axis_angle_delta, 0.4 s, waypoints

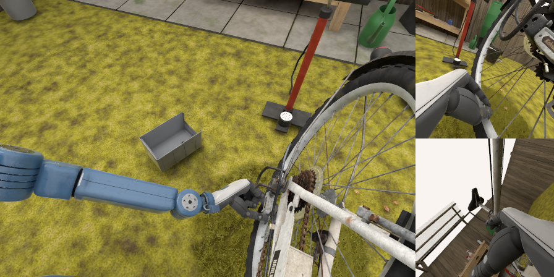R 473 -111 777, 25 93 28, 90 -33 28, 136, tips 21 -16 175, 30 149 177, 6 149 178, -18 150 173, -40 147 146. L 799 201 182, 56 -65 -50, -76 -65 -1, 0, tips 20 -53 177, 23 -80 178, 9 -61 101, -14 -57 90, -30 -55 81. Camera 544 34 976, 20 54 -82, 93 -37 -2

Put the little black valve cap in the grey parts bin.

right position: 0.0 0.0 0.0; thumb: 0.0 0.0 0.0; index: 0.0 0.0 0.0; middle: 0.0 0.0 0.0; ring: 0.0 0.0 0.0
left position: 0.0 -0.4 0.0; rotation: -0.10 -0.10 0.99 2.7; thumb: 0.2 -0.5 -0.1; index: 0.1 0.5 -0.1; middle: 0.0 -0.1 -0.6; ring: 0.0 -0.1 -0.6; little: 0.0 -0.2 -0.5
